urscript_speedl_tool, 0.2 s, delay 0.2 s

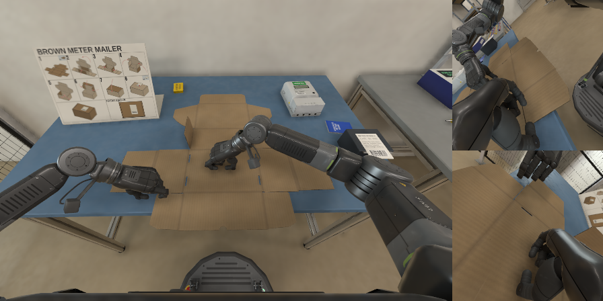R -16 546 348, -2 100 1, -100 -2 -1, 12, tips 17 28 103, 18 67 105, 6 43 73, -10 41 65, -21 40 58. L -221 519 228, 14 99 0, -99 14 -1, 18, tips 16 -24 106, 17 -70 108, 6 -44 74, -10 -40 66, -21 -39 60. Base. Head 0 50. Camera 1401, 0 78 63, 100 0 0

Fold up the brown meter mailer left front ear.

speedl(in_tool([0.000, 0.000, 0.000, 0.00, 0.00, 0.00]), a=5) # right
rq_move(210) # right
set_thumb([0.000, 0.000, 0.000]) # right
set_index([0.000, 0.000, 0.000]) # right
set_middle([0.000, 0.000, 0.000]) # right
set_ring([0.000, 0.000, 0.000]) # right
set_little([0.000, 0.000, 0.000]) # right
speedl(in_tool([-0.002, 0.002, 0.017, 0.00, 0.00, 0.00]), a=5) # left
rq_move(207) # left
set_thumb([0.000, 0.000, 0.000]) # left
set_index([0.000, 0.000, 0.000]) # left
set_middle([0.000, 0.000, 0.000]) # left
set_ring([0.000, 0.000, 0.000]) # left
set_little([0.000, 0.000, 0.000]) # left
set_base([0.000, 0.000, 0.00])
set_head([0.00, 0.00])
